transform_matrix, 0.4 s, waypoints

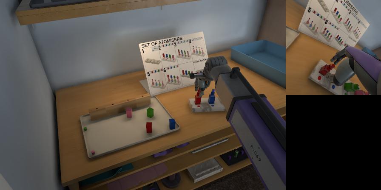R 618 -402 898, 0 0 -100, 76 -65 0, 38, tips 15 21 122, 23 74 123, 6 74 123, -9 31 78, -18 32 70. Base. Camera 170 331 1466, 63 -52 -57, -66 -75 -5
matrix: 0.652 0.759 0.003 0.618 0.759 -0.652 0.001 -0.402 0.003 0.002 -1.000 0.898; gripper: 0.038; thumb: 0.015 0.021 0.122; index: 0.023 0.074 0.123; middle: 0.006 0.074 0.123; ring: -0.009 0.031 0.078; little: -0.018 0.032 0.070
base: 0.000 0.000 0.000

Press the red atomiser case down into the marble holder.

matrix: 0.655 0.755 0.006 0.621 0.755 -0.655 0.004 -0.402 0.007 0.002 -1.000 0.868; gripper: 0.039; ring: -0.008 0.031 0.077; little: -0.017 0.033 0.071
